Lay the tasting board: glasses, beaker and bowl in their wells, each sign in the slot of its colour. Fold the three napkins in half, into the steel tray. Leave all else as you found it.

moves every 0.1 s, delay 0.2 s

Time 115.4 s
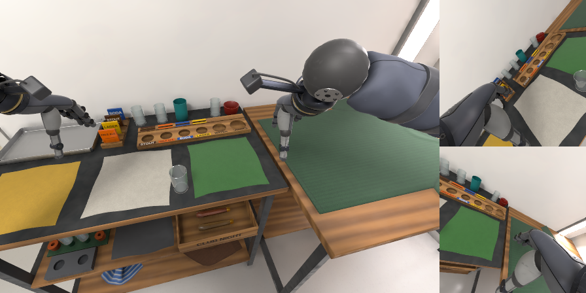C541 R539570337500600500511500599096t515488623i521606624m504606625r487607622l472604602e612541290 L416572342500600500489500401096t515512623i521394624m504394625r487393622l472396602e375575270 E506542

hold
E510500
E534501
E567502
E600503
E622503
E629503
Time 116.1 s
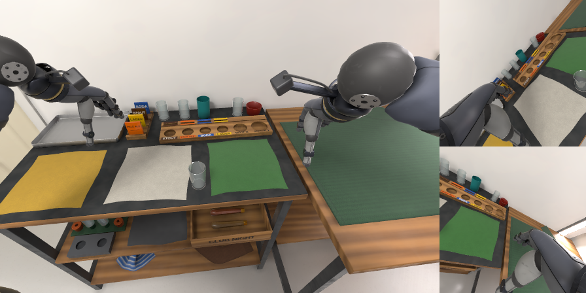C541 R557570330500600500528500596096t515488623i521606624m504606625r487607622l472604602e621541271 L437572355500600500472500404096t515512623i521394624m504394625r487393622l472396602e384575291 E516542

E619503
E593502
E557502
hold
hold
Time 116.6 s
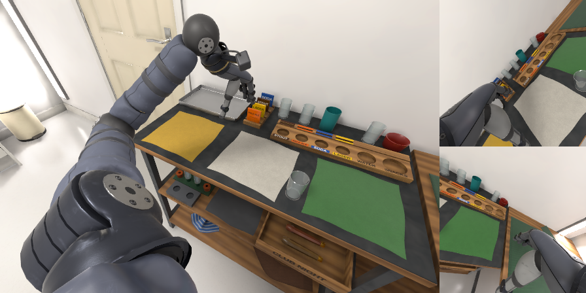C542 R606570281500600500578500563096t515488623i521606624m504606625r487607622l472604602e624540195 L522572370500600500422500437096t515512623i521394624m504394625r487393622l472396602e442575349 E551543

hold
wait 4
Rr500499500
Ri501500500m501500500r500480501l501492504
Ri502500500m502500500r501448487l503463506
Rr502437457l507439486
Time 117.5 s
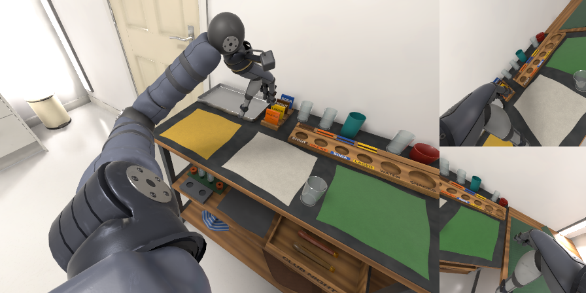C542 R609570274500600500582500558096t515488623i521606624m504606625r487606622l472604602e622540188 L531572369500600500418500442096t515512623i521394624m504394625r487393622l472396602e449575352 E554543

Rr502457447l506446460
Ri501500500r502485460l505472455
Rr501499486l501496473
Rr500500498l500500491
R499500501t500504501i500493501m500496500r500500497l500501495
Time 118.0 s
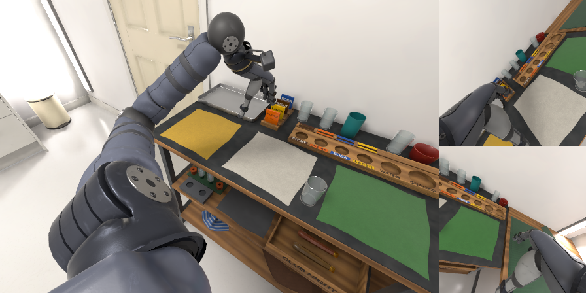C542 R609570274500600500582500558096t515488623i523605624m506606625r490540570l479538567e622540188 L531572369500600500418500442096t515512623i521394624m504394625r487393622l472396602e449575352 E554543

R496501505500499500500t500512501i500487501m500488500
R493503510500498500500t500511501i500493501m500488500
R488506516500497500500t500506500i500496500m500495500
R484508522500496500500t500502500i500501500
R480509527500495500500t500508501i500494500m500496500r500501499l500500499
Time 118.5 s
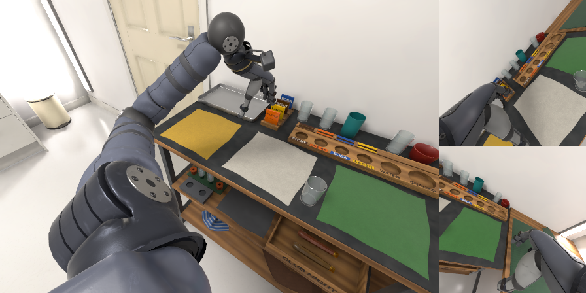C542 R607571277500600500580500559082t515499624i524595626m506595625r490540566l479539560e622540191 L531572369500600500418500442096t515512623i521394624m504394625r487393622l472396602e449575352 E554543

R478510530500495500500t500502500i500498500m500497500r500501500
R477510532500495500500t500507500i500498500m500497500r500500499
R477510532501494500500t500498500r500500501l501500500e491500532
R476510532501494500500t500498500
R477510532501494500500
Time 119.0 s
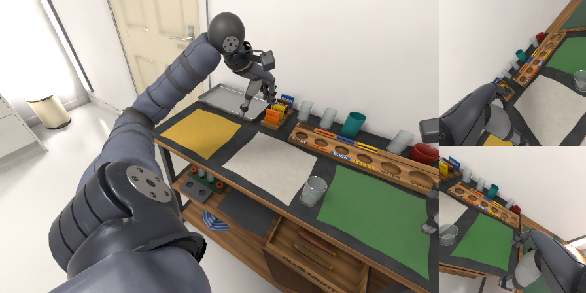C542 R595576293500600499575501567073t515505625i524592626m506593625r490540565l478539559e619542207 L531572369500600500418500442096t515512623i521394624m504394625r487393622l472396602e449575352 E554543

R477511532500494500500
R477511531500495500500
R477513531500495500500
R478515530501494500500e485505526
R479518529501494500500
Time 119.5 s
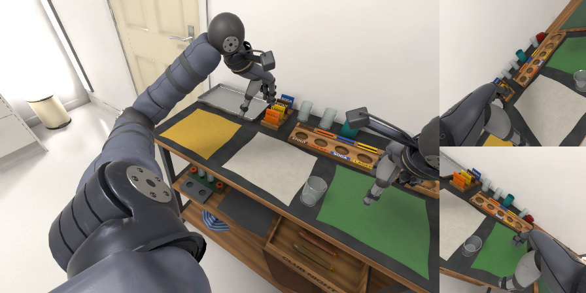C542 R584581309500600499568501574076t515502625i524592626m506593625r490540566l479539559e613544224 L531572369500600500418500442096t515512623i521394624m504394625r487393622l472396602e449575352 E554543

R481521527501494500500
R483522523501495500500
R487520519500496500500
R490516514500497500500
R493511509501498500500
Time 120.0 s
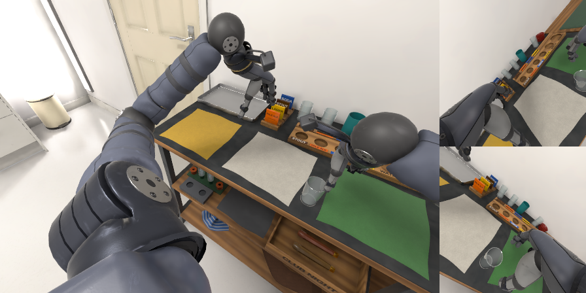C542 R573593325500600500559500581076t515502625i524592626m506593625r490540566l479539559e605549237 L531572369500600500418500442096t515512623i521394624m504394625r487393622l472396602e449575352 E554543

R496505504
hold
hold
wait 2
R500503500t500504500i500496500m501495500
R500507500
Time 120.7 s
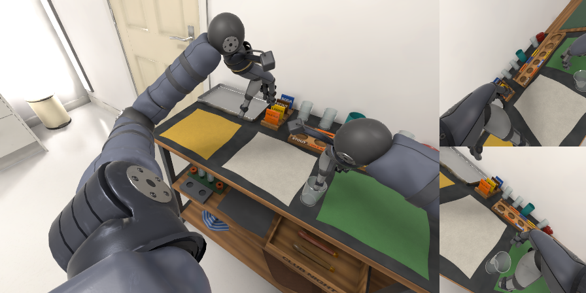C542 R570596329500600500557500582076t515502625i524592626m506593625r490540566l479539559e602552241 L531572369500600500418500442096t515512623i521394624m504394625r487393622l472396602e449575352 E554543

R500512500
R500515500500499500500t500504500m500498500r500500499
R500519500t500513500i500494500m499494499r500500497l500500498e500506500
R501521499t500503500i500499500m500498500r500500499l500499500
R500519499t500497500m500501500r500500501l500500501
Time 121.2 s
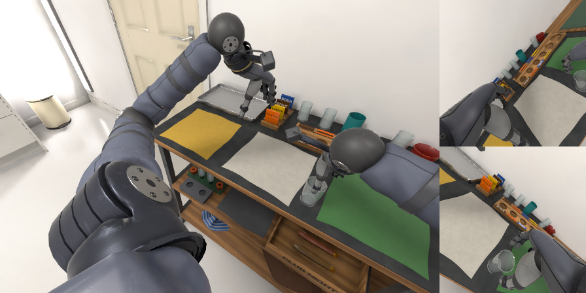C542 R570602329500600500556500583066t515507625i524588626m507587625r490540566l479539559e602555241 L531572369500600500418500442096t515512623i521394624m504394625r487393622l472396602e449575352 E554543

R500517499
R500513500
R500509500
R500504500
hold
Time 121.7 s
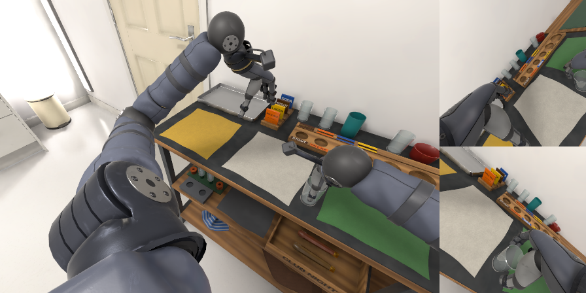C542 R570611329500600500556500583066t515506625i524587626m506587625r490540566l479539560e602559240 L531572369500600500418500442096t515512623i521394624m504394625r487393622l472396602e449574352 E554543

hold
Rt500507500i500493500m500492500
Rt500510500i500489500m500488500
Rt500510500i500489500m500488500
Rt500510500i500495500m500499500
Rt500503500i500495500m500503500
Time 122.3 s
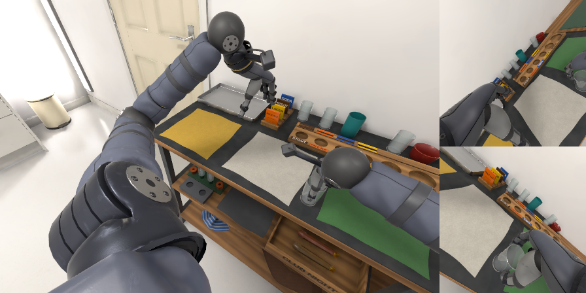C542 R570612329500600500556500583051t515513625i524579626m506579625r490540566l479539560e601559240 L531572369500600500418500442096t515512623i521394624m504394625r487393622l472396602e449574352 E554543

Rt500502499i500497499m500497499r500500499l500500499
Rt501506499i499493499m500493499r500500497l500500497
Rt501512497i499492498m500491498
Rt501514498i499494499r500500497
Rt501515498i500492499m500493499r500500497l501501498
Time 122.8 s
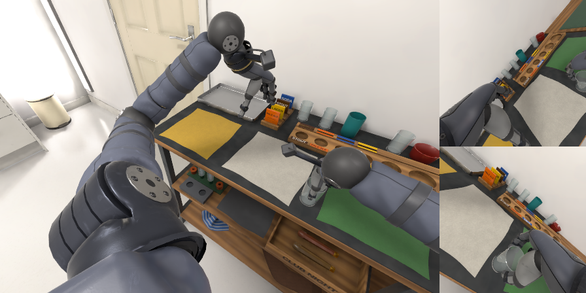C542 R570612329500600500556500583045t515515625i524575625m506576625r490540564l479539558e601559240 L531572369500600500418500442096t515512623i521394624m504394625r487393622l472396602e449574352 E554543

Rl501501498
Rr500500497l501501498
Ri499492499m499492498r500500497l500500498
hold
Rr500501497l500500498
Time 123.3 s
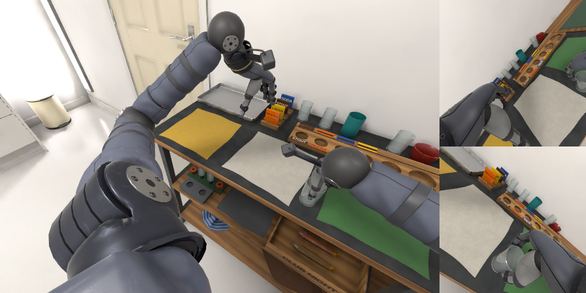C542 R570612329500600500556500583044t515516624i524574625m507575625r490540560l479540555e601559240 L531572369500600500418500442096t515512623i521394624m504394625r487393622l472396602e449574352 E554543

hold
hold
R500496500r499501499l500501498
R500491500
R500486500
R500482500m500493498r500501499
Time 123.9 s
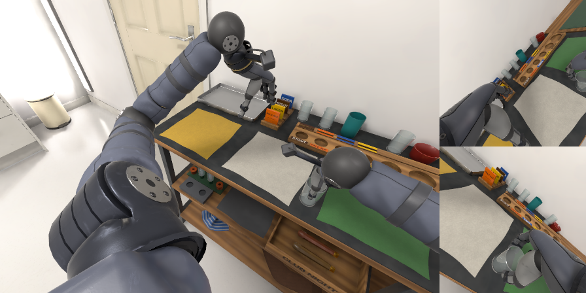C542 R570611329500600500556500583044t515516624i524574626m506575625r490541557l479541552e601559240 L531572369500600500418500442096t515512623i521394624m504394625r487393622l472396602e449574352 E554543

R500477499
R500475499
R500476500
R500480500e499487501
R500485500e500488500
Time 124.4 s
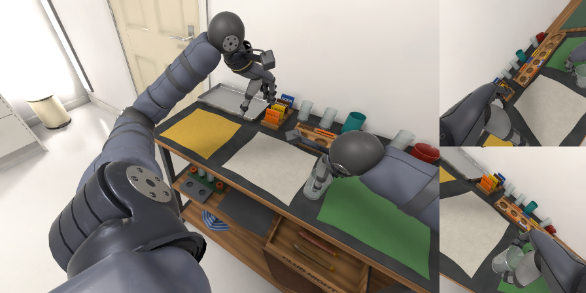C542 R570601329500600500556500583044t515516624i524574626m506575625r490543556l478541551e602554240 L531572369500600500418500442096t515512623i521394624m504394625r487393622l472396602e449574352 E554543

R500489500
R500494500
hold
hold
hold
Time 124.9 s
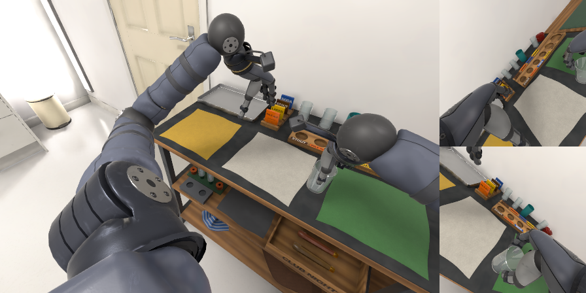C542 R570594329500600500556500583044t515516624i524574626m506575625r490543556l478541551e602550241 L531572369500600500418500442096t515512623i521394624m504394625r487393622l472396602e449575352 E554543

B500500504
B501500510
B501500518
B502500525
R499500500 L499500500 B502500532
B503500539
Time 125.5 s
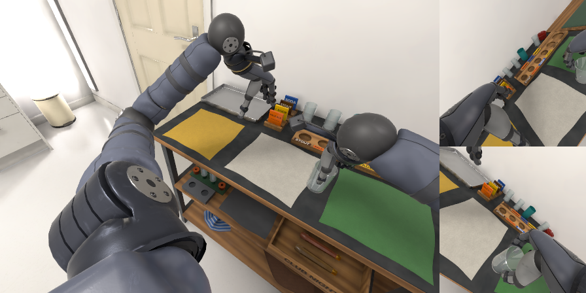C542 R570594329500600500556500583044t515516624i524574626m506575625r490543556l478541551e601550241 L531572369500600500418500442096t515512623i521394624m504394625r487393622l472396602e449575352 E554543

R499499500 L499500500 B503500545
B504500551
L499499500 B504500557
R499500500 L499499500 B504500562
B505500567
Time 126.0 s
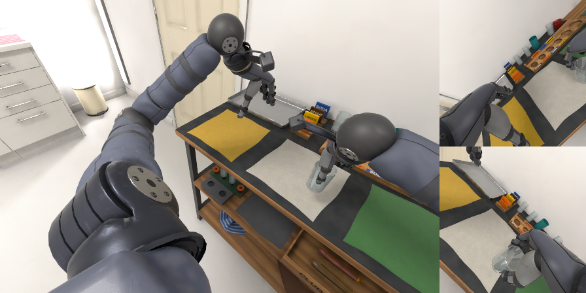C542 R570594329500600500556500583044t515516624i524574626m506575625r490543556l478541551e601550241 L530572369500600500418500442096t515512623i521394624m504394625r487393622l472396602e449575352 E554543

B505500571
L499500500 B505500575
B505500578
R499499500 B506500580
B506500582
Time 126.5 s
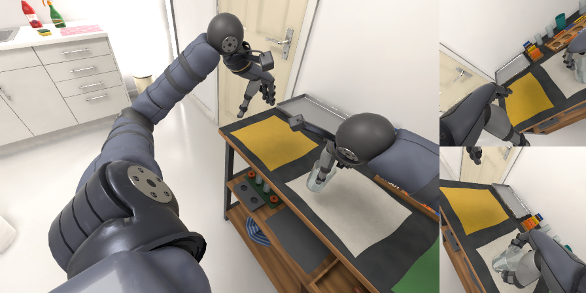C542 R570594329500600500556500583044t515516624i524574626m506575625r490543556l478541551e601550241 L530572369500600500418500442096t515512623i521394624m504394625r487393622l472396602e448575352 E554543

B506500584
B506501585
B506501585
B506501584
B506500583
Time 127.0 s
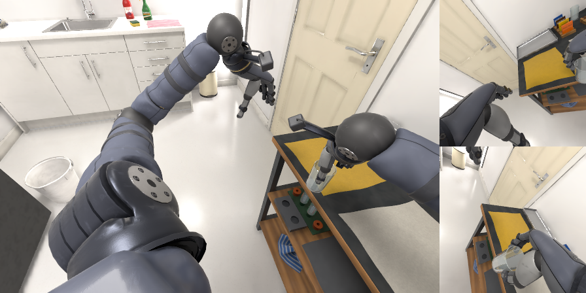C542 R570594329500600500556500583044t515516624i524574626m506575625r490543556l478541551e601550241 L530572369500600500418500442096t515512623i521394624m504394625r487393622l472396602e448575352 E554543

B506500581
B506500579
B506500576
B505500572
B504500567
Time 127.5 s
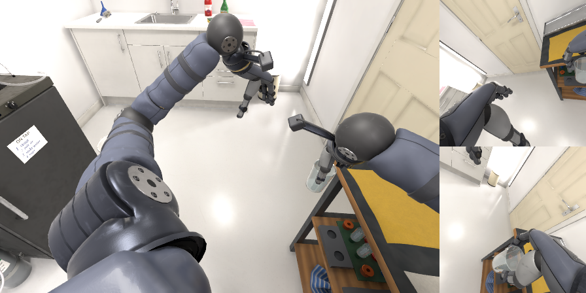C542 R570594329500600500556500583044t515516624i524574626m506575625r490543556l478541551e601550241 L530572369500600500418500442096t515512623i521394624m504394625r487393622l472396602e448575352 E554543

B504500562
B504500557
L501500499 B504500552
B504500546
R501499499 B503500539
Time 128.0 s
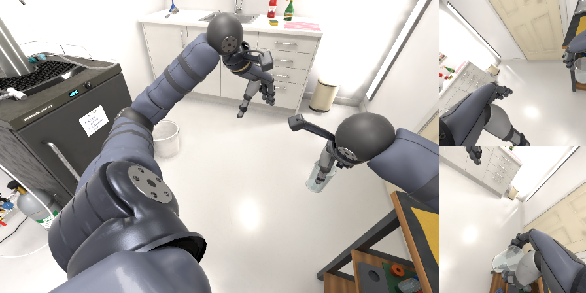C542 R570594329500600500556500583044t515516624i524574626m506575625r490543556l478541551e601550241 L530572369500600500418500442096t515512623i521394624m504394625r487393622l472396602e448575352 E554543

L501499499 B502500532
L501499499 B502500525
B502500518
R502500499 L502500500 B501500511
B502500504
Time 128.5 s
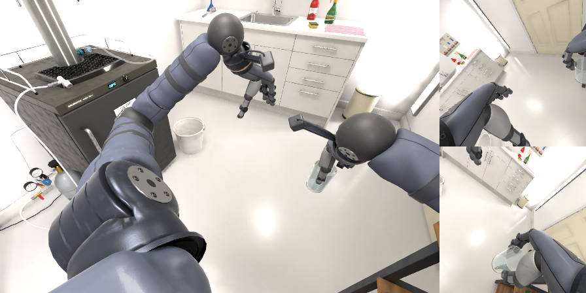C542 R570594329500600500556500583044t515516624i524574626m506575625r490543556l478541551e602550241 L530572369500600500418500442096t515512623i521394624m504394625r487393622l472396602e449575352 E554543

B510500500
B524500499
B539500500
R504503503 L504503503 B550500501
B556500501
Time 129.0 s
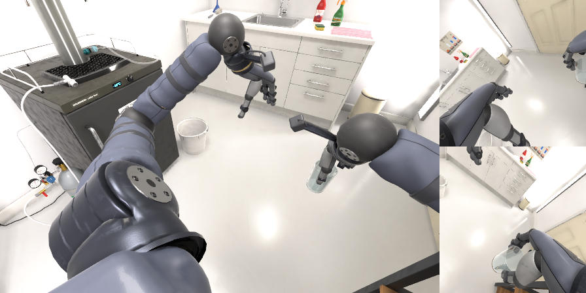C542 R571594329501600501556499583044t515516624i524574626m506575625r490543556l478541551e603550242 L531572369501600500418501442096t515512623i521394624m504394625r487393622l472396602e451575353 E554543

B555500501
B548500501
B537500501
B522500501
B508500499
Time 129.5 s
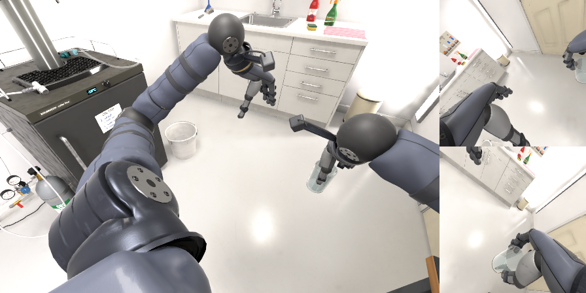C543 R570595329500600500556500583044t515516624i524574626m506575625r490543556l478541551e601550240 L530573369500600500418500442096t515512623i521394624m504394625r487393622l472396602e448575352 E554543

B501500491
B501500479
L502499499 B504500466
R505501500 L505501500 B506500456
B507500447
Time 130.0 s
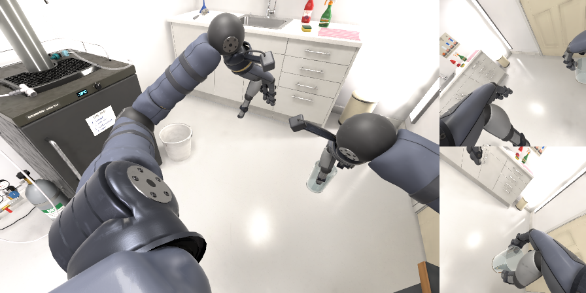C542 R570594329500600500556500583044t515516624i524574626m506575625r490543556l478541551e603550241 L531572369500600500418500442096t515512623i521394624m504394625r487393622l472396602e450575353 E554543

R501499498500501500500 B508500439
B509500432
L501500499 B510500427
B511500424
L502500500 B511499422
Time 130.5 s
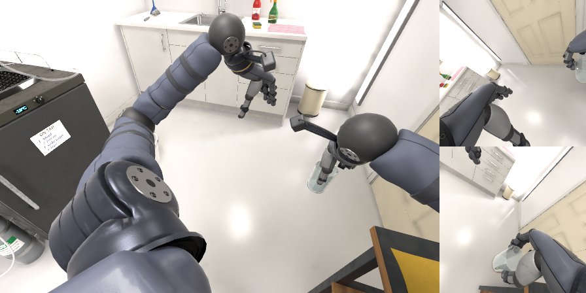C542 R571594328500600500557500582044t515516624i524574626m506575625r490543556l478541551e602550240 L531572369500600500418500442096t515512623i521394624m504394625r487393622l472396602e450575352 E554543

Rt500515498i498492499m501493498 B510499422
B510499424
B510499428
B509500433
B508500440
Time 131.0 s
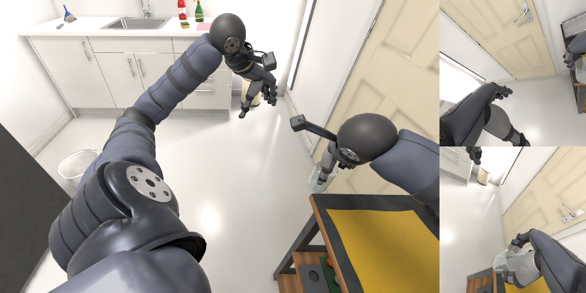C542 R570594328500600500557500582044t515516624i523574626m507575625r490543556l478541551e602550240 L531572369500600500418500442096t515512623i521394624m504394625r487393622l472396602e450575352 E554543

L498499499 B507500448
L498499499 B506500458
R499499500 B504500469
B503500480
R498499501 L498500500 B501500491
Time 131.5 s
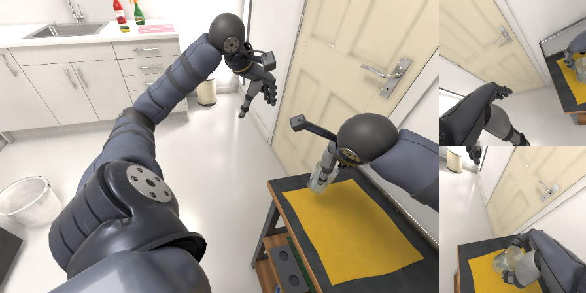C542 R570594328500600500557500582044t515516624i523574626m507575625r490543556l478541551e601550240 L531572369500600500418500442096t515512623i521394624m504394625r487393622l472396602e449575352 E554543

L497500500
R498500500 L498499500
hold
R500500500500499500500
hold
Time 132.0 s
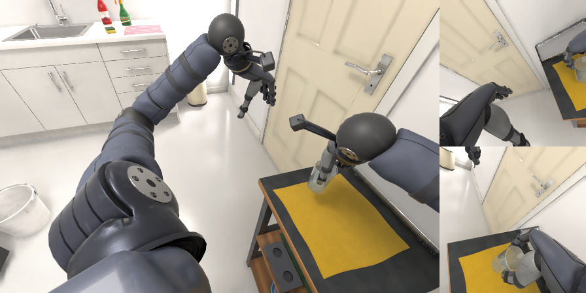C542 R570594329500600500557500582044t515516624i523574626m507575625r490543556l478541551e602550241 L531572369500600500418500442096t515512623i521394624m504394625r487393622l472396602e449575352 E554543

hold
hold
E495500
E478500
E450500
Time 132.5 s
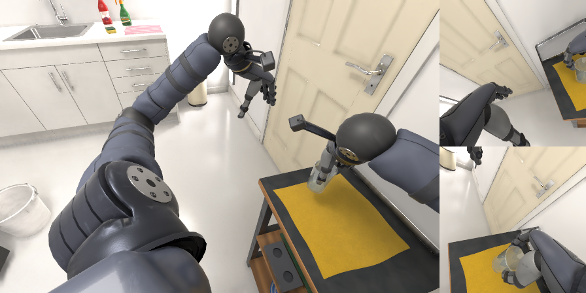C542 R570594329500600500556500583044t515516624i523574626m507575625r490543556l478541551e602550241 L531572369500600500418500442096t515512623i521394624m504394625r487393622l472396602e449575352 E554543

E418500
E389500
Rt502515498 E365500
E349500
E343500
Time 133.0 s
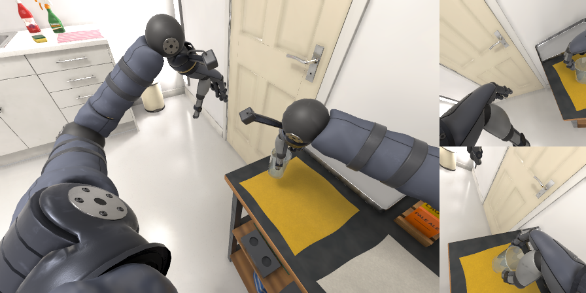C542 R538594344500600500530500596044t515516624i523574626m507575625r490543556l478541551e594550269 L488572371500600500439500421096t515512623i521394624m504394625r487393622l472396602e415575331 E537543

E346500
E359500
E379500
E408500
E441500
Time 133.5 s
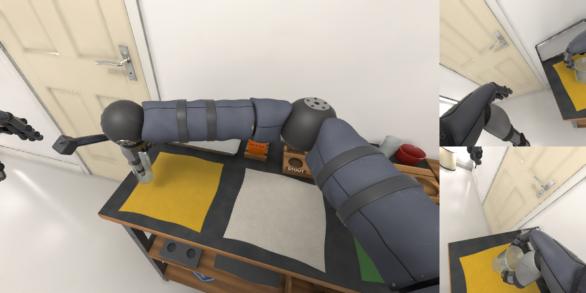C542 R443594333500600500451500587044t515516624i523574626m507574625r490543556l478541551e536550322 L389572315500600500516500401096t515512623i521394624m504394625r487393622l472396602e368575234 E491543

hold
hold
hold
hold
hold
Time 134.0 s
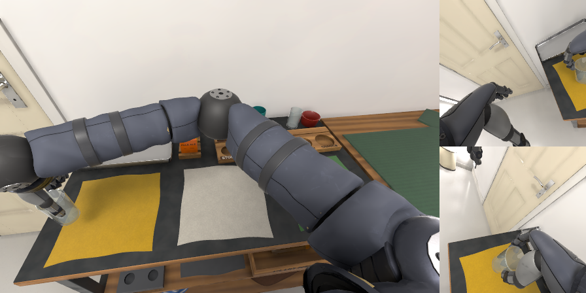C542 R412594307500600500425500566044t515516624i523574626m507574625r490543556l478541551e504550327 L367572273500600500547500412096t515512623i521394624m504394625r487393622l472396602e374575190 E472543

hold
R506500503500501500500
R513500507500503500500
R521500513500504500500
R527500516500505500500
R533500519499507500500
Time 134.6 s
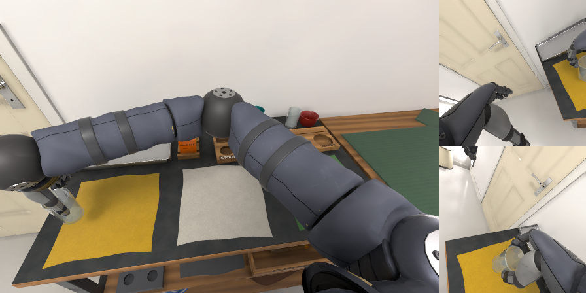C542 R416594309500600500427500568044t516516624i523574626m507574625r490543556l478541551e505550329 L367572272500600500548500412096t515512623i521394624m504394625r487393622l472396602e374575189 E471543

R537500521499508500500e532500516
R539500523500508499500e534498515
R540500523500508499500e534499513
R539500522499508500500e535500511
R539500523499508500500e538500510
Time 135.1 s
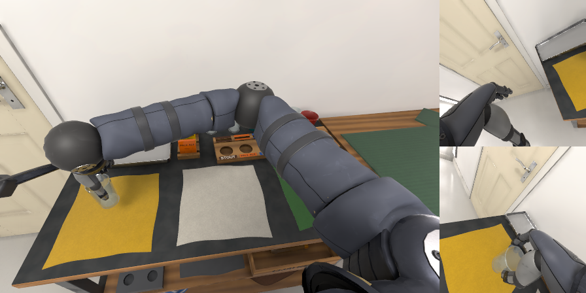C542 R434595320500600500436500577044t516516624i523574626m507574625r490543556l478541551e521551337 L367572272500600500548500412096t515512623i521394624m504394625r487393622l472396602e374575189 E471543

R539500523499509499500e537500508
R539500522500509499500e537499506
R538500522500508499500t500515498i500493499m499492498
R538500523499508500500
R539500523499508500500
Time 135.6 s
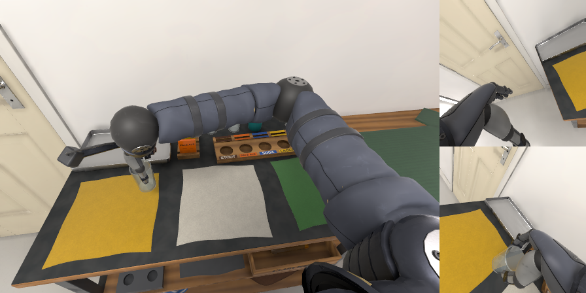C542 R456595332500600499450501586044t516516624i523574626m507574625r490543556l478541551e542551342 L367572272500600500548500412096t515512623i521394624m504394625r487393622l472396602e374574189 E471543

R539500522500508499500
R539500522500508499500
R539500522500508500500e539498494
R538500523500508500500e538497492
R538500523499508499500e536499491
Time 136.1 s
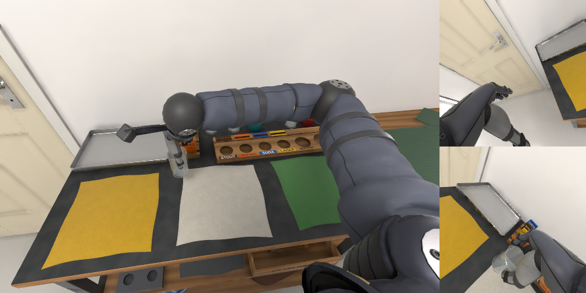C542 R477595344500600498463502593044t515516624i524574626m506574625r490543556l478541551e563552341 L367572272500600500548500412096t515512623i521394624m504394625r487393622l472396602e374575189 E471543

R537502525499508499500e534501490
R535502527500509500500e532501488
R533502530500509500500e527501489
R530503533500508500500e521500490
R525506536500505499500
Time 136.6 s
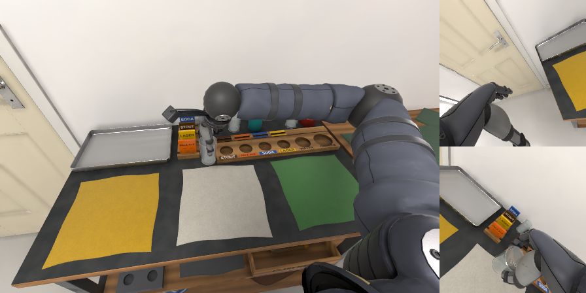C542 R497596358499600497478503598044t515516624i524574626m506574625r490543556l478541551e582552336 L367572272500600500548500412096t515512623i521394624m504394625r487393622l472396602e374575189 E471543

R521508537
R517512533
R513514526
R507515514
R502514504
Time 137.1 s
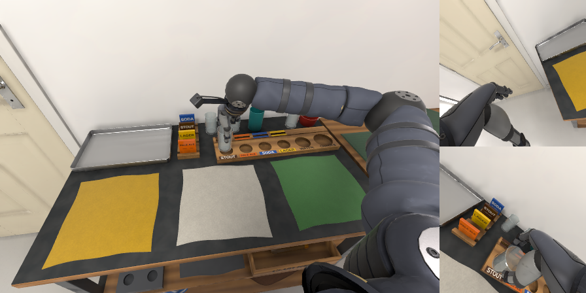C542 R508600375500600496484504599044t515516624i524574626m506574625r490543556l478541551e591554331 L367572272500600500548500412096t515512623i521394624m504394625r487393622l472396602e374575189 E471543

R500508500
hold
hold
hold
R500500500
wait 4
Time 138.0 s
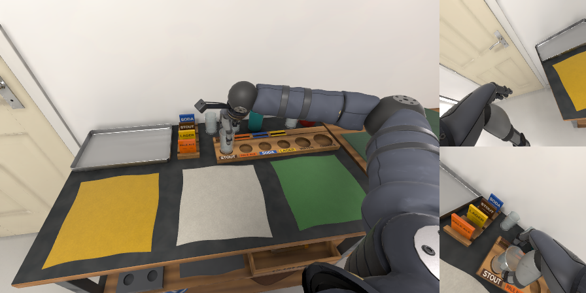C542 R510606378500600497484503599044t515516624i524574626m506574625r490543556l478541551e592556331 L367572272500600500548500412096t515512623i521394624m504394625r487393622l472396602e374575189 E471543

R500501500
R500502499
R500503499
R500504500
R500504500
R500503500
R500503500
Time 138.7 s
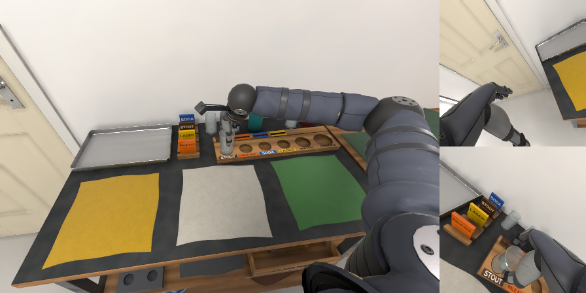C542 R510607378500600497484503599044t515516624i524574626m506574625r490543556l478541551e592556331 L367572272500600500548500412096t515512623i521394624m504394625r487393622l472396602e374575189 E471543

R500504500
R500504500
R500503500
R500503500
R500504499
